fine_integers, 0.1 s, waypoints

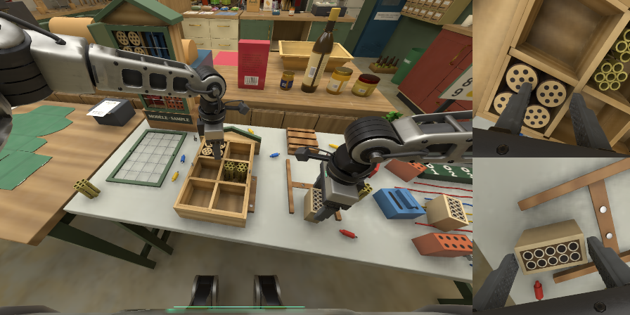R 306 -216 62, 0 0 -100, 96 -29 0, 81. L 471 60 80, 0 0 -100, -99 -10 0, 45. Base. Head 0 49. Camera 118 0 443, 66 0 -75, 0 -100 0
30598,-21568,6200,25229,18695,-43,8069,47062,5983,8029,-23290,21054,45,4488,0,0,0,-14,8491

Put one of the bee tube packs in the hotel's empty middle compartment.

30593,-21564,6268,25310,18587,-40,7901,47037,5934,8068,-23289,21056,48,4488,-8,-4,1,-14,8474
